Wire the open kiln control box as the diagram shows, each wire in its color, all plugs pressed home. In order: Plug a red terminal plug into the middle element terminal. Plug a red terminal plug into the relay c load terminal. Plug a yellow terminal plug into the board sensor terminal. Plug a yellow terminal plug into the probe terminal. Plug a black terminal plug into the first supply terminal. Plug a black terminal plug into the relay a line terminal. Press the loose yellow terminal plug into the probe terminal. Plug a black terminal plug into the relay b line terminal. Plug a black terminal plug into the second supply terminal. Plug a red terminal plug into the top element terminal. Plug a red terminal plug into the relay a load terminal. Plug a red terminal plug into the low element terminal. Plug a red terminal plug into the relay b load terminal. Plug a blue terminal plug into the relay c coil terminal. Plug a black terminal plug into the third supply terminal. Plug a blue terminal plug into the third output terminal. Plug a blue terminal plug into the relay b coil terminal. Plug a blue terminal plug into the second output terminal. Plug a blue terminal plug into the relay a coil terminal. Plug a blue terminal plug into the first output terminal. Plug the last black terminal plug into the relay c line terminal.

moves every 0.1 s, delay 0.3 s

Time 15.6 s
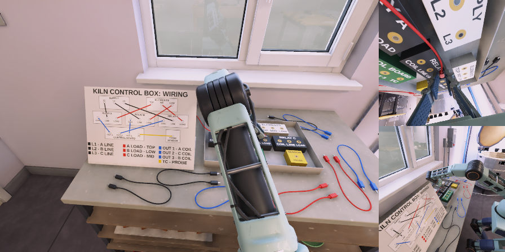C539 R576632403566574486521500598012e517549332

hold
hold
R501492501
R502483502501500502500
R506479504504501508500
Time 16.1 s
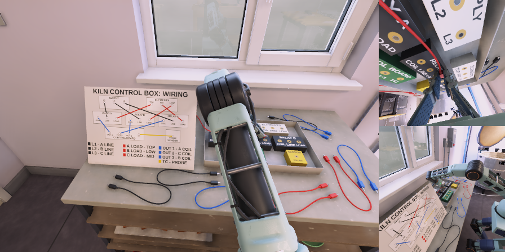C539 R576632403566574486521500598011e517549332

R510481505509502515500
R515483507513504522500
R516486508515505526500
R518489509516505529500
